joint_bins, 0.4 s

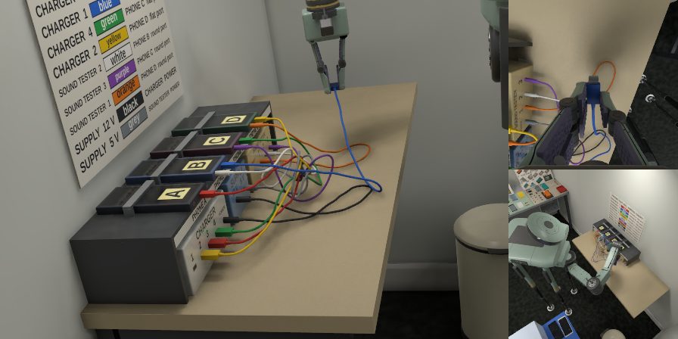R joints 45 109 -74 120 114 -94 111, 596 124 954, 0 -1 -100, -54 -84 1, 16. Torso joints 619. Base. Camera -564 892 1360, 83 -40 -38, -49 -86 -17

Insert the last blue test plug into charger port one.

87 134 131 137 134 134 136 0 129 128 128 128
